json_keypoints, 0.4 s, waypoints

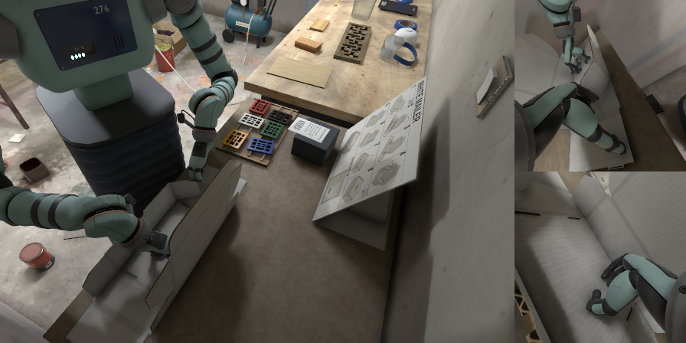R 476 -100 -3, -3 -3 -100, 73 69 -4, 13, tips 14 22 88, 15 58 87, 5 36 59. L 330 85 27, -3 4 -100, -65 75 5, 60, tips 13 10 103, 14 -88 104, 5 -37 63. Base. Camera 819 -175 665, -47 47 -75, 66 75 6
{"right": {"points": [479.4, -96.2, 116.8, 463.7, -110.9, -2.4, 487.3, -88.6, -3.8], "thumb": [13.8, 22.0, 88.1], "index": [14.8, 57.8, 87.0], "middle": [5.2, 36.5, 58.6]}, "left": {"points": [334.5, 79.7, 146.9, 304.2, 114.8, 29.2, 356.5, 54.5, 24.9], "thumb": [12.9, 10.4, 103.0], "index": [13.6, -87.9, 104.3], "middle": [5.1, -36.5, 62.9]}, "base": [0.0, 0.0, 0.000]}

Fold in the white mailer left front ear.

{"right": {"points": [478.5, -96.8, 104.4, 459.6, -114.8, -14.1, 486.1, -89.5, -16.5], "thumb": [13.8, 19.2, 90.1], "index": [13.9, 59.4, 90.9], "middle": [5.2, 36.5, 59.3]}, "left": {"points": [370.4, 40.4, 148.9, 340.2, 75.4, 31.2, 392.7, 15.1, 27.0], "thumb": [13.2, 10.3, 103.1], "index": [12.5, -89.8, 103.3], "middle": [5.1, -36.7, 62.2]}}
